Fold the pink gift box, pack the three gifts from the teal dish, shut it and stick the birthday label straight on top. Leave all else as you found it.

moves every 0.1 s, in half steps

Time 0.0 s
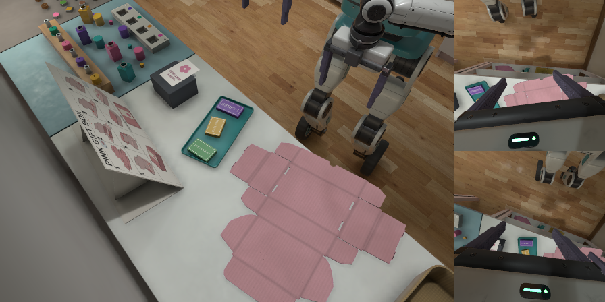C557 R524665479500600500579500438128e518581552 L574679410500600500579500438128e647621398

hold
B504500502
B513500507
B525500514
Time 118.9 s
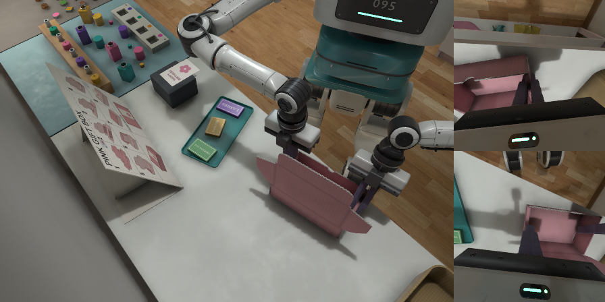C557 R537709373507600494578491438000e478642429 L575723342474591466578499438008e665645351

R547482447490500488500
R559486430486500484500
R561490424483502481500
R564492423483502481500
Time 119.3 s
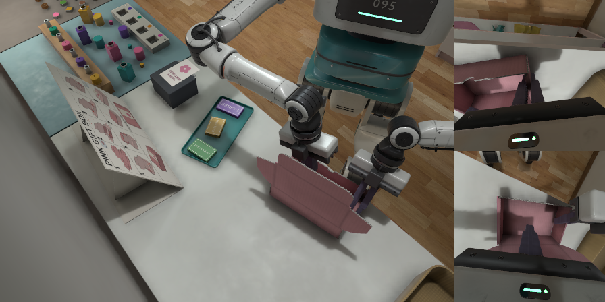C557 R550706358520597484575475439000e483644423 L575723342474591466578499438008e665645351

R563490425483500481500
R565490426482500481500
R562496429482500479500
R556506439483500481500
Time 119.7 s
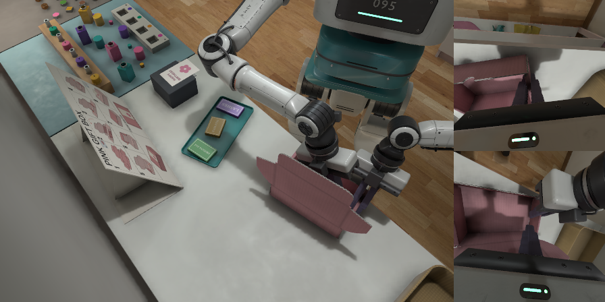C557 R565704342534590473570457444000e491648417 L575723342474591466578500438008e665645351

R549514452485500482500
R538520467486500484500
R525524479491500490500
R510524491495500496500
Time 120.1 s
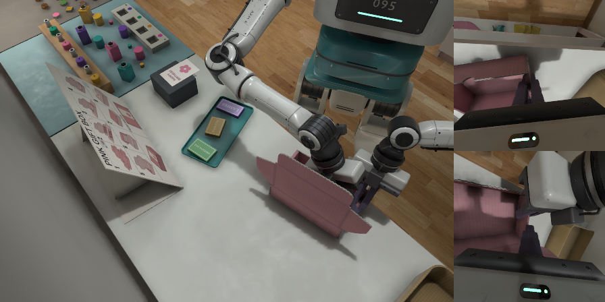C557 R572709336542584466566446448000e495654416 L575723342474591466578500438008e665645351

R501518498
R498516499
hold
hold
R497522501 L499508502502500501508
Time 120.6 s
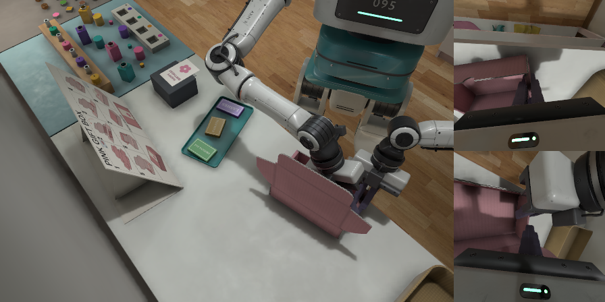C557 R572709336543583465565445448000e494655416 L575723342474591466578500438008e665645351

R496530501
R495538502
R492546504 L499510502
R492548504
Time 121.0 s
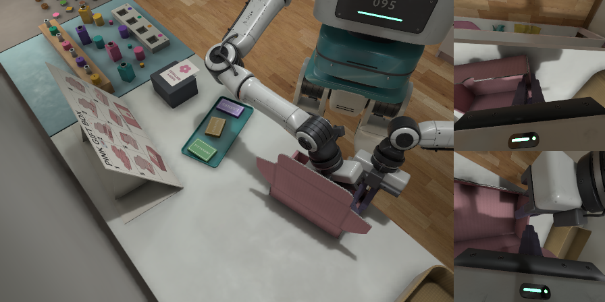C557 R572710336544582465565443449000e494656417 L575723342474591467578500438009e665645351

R492548504 L499506502503502499508
hold
R492544505
R492538505
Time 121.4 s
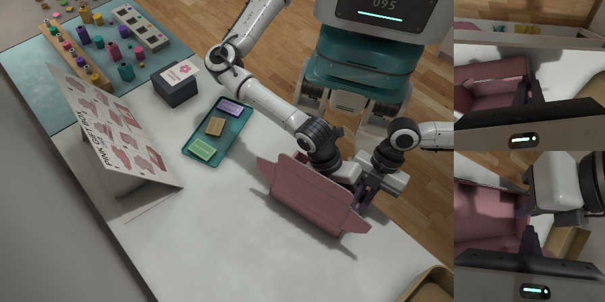C557 R573710336545582464564442450000e494656417 L575724342474591467578500438009e665645351

R494528504 L500502500500500500500
R495516502
R497506503
hold
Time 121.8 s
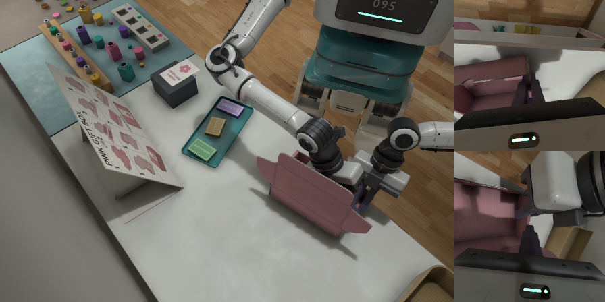C557 R573710336543583465565444449000e494655416 L575724342474591467578500438009e665645351

R497504501
hold
hold
L500502500500500500511
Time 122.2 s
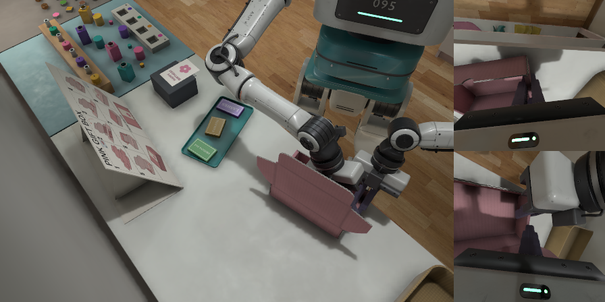C557 R572710336543583465566445448000e495655416 L575724342474591467578500438009e665645352

hold
hold
hold
hold
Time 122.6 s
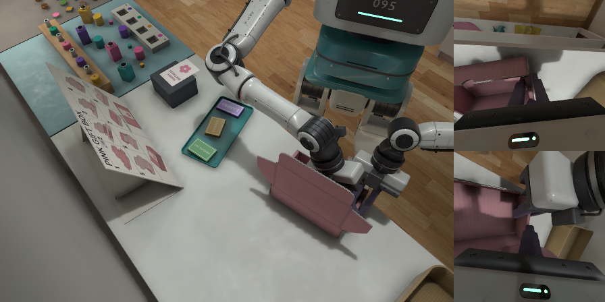C557 R572710336543584466566445448000e495655416 L576724342474591467578500438020e665645352

R497510501
R497502501 L498496499
R497490503 L500490500
R484478515503500503500 L501482503
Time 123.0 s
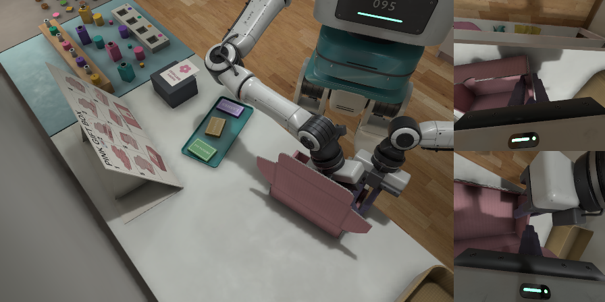C557 R572708337542584466566446448000e494654416 L576722342474591467578500438020e665645351

R461472537507500509500 L503478503
R442474555512500515500 L505476504
R431482567517500519500 L507474505501500498500
R429488574520500522500 L504468506503500497500
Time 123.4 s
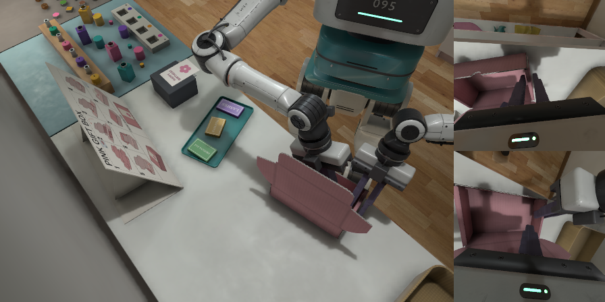C557 R558703349532591474571459443000e487648420 L577716343474591468578500438020e667642351

R429492579523500525500 L502462505505500498500
R431494579522500527500 L501462503507500492500
R437496575523500525500 L502470501510500484500
R442496566522500523500 L497480497515498476497
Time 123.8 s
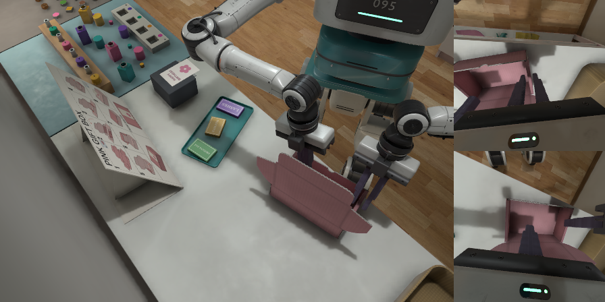C557 R544702365513598489577482439000e481641425 L577709343482595474578498438020e664637350

R447496557520500522500 L494490494522496463500
R455498548517500519500 L493496495525498460500
R464498540512500513500 L493496495521498465500
R477498528507500509500 L497498497513498477483
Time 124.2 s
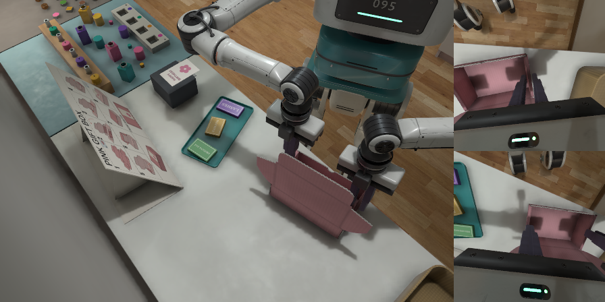C557 R534701375501600499578498438000e479637427 L575708342509599491577487438007e646633349

L498498499
hold
R501500498502500501500
L500508500500500500500
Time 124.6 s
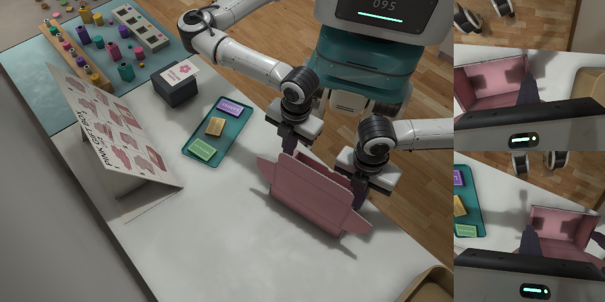C557 R534701375500600500578500438000e479637427 L575707342511599492577486438000e643633349

L500518500
L500526500
L500526500
L500528500
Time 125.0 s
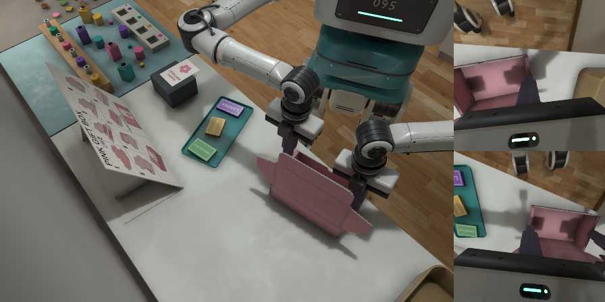C557 R534700376500600500578500438000e479637426 L575711342511599491577486438000e642635349

L503538499
L503546499
L503552499
L503552499505500504500
